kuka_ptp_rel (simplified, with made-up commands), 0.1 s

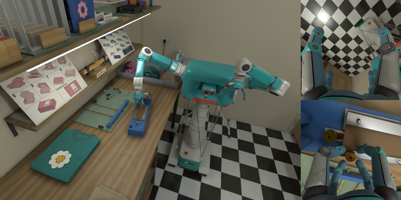R joints -50 122 35 101 -67 65 -141, 378 -512 911, 1 0 -100, 90 -43 1, 34, tips 0 -24 123, 23 0 123, 0 24 123, -24 0 123. L joints 107 47 -53 94 -66 115 -11, 399 131 1164, 1 0 -100, 0 -100 0, 126, tips 0 73 123, 73 0 123, 0 -73 123, -73 0 123. Torso joints 382. Base. Camera 1438 -103 1773, -78 -23 -58, -31 95 4

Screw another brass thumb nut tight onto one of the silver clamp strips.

R: PTP_REL {A1 -0.09, A2 -0.24, A3 0.12, A4 0.07, A5 -0.07, A6 0.04, A7 -6.92}
R: GRIP(24.0)
L: PTP_REL {A1 0.04, A2 -0.03, A3 -0.01, A4 0.01, A5 0.02, A6 0.00, A7 0.05}
